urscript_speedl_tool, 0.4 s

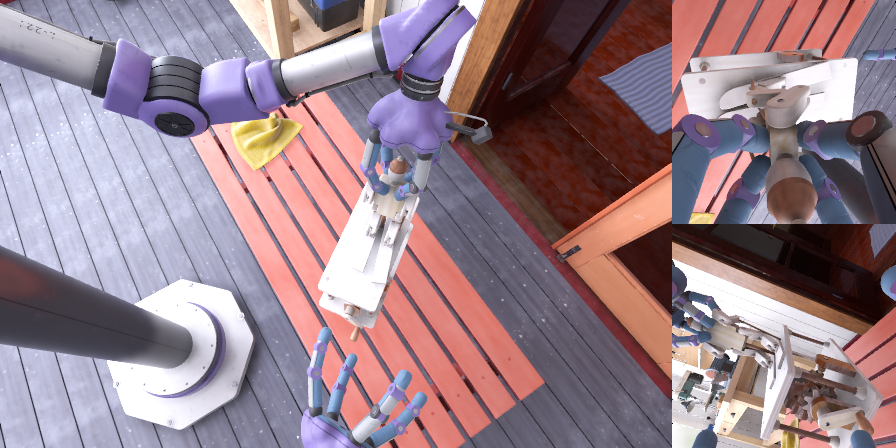R 67 754 41, 51 0 86, -33 92 19, 195, tips 0 -110 179, 109 0 179, 0 109 179, -110 0 179. L 107 625 352, -9 94 -34, 33 -30 -89, 26, tips 0 23 178, 23 -4 176, 3 -23 177, -22 3 177. Camera 1054, 0 92 40, 100 0 0

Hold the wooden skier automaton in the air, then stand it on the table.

speedl(in_tool([-0.001, 0.001, 0.000, -0.01, -0.01, 0.01]), a=5) # right
rq_move(0) # right
set_thumb([0.000, 0.000, 0.000]) # right
set_index([0.000, 0.000, 0.000]) # right
set_middle([0.000, 0.000, 0.000]) # right
set_ring([0.000, 0.000, 0.000]) # right
speedl(in_tool([0.001, 0.001, 0.001, -0.02, -0.01, 0.00]), a=5) # left
rq_move(240) # left
set_thumb([0.000, -0.002, 0.000]) # left
set_index([0.000, 0.000, 0.000]) # left
set_middle([-0.003, 0.000, 0.000]) # left
set_ring([0.002, -0.001, 0.000]) # left
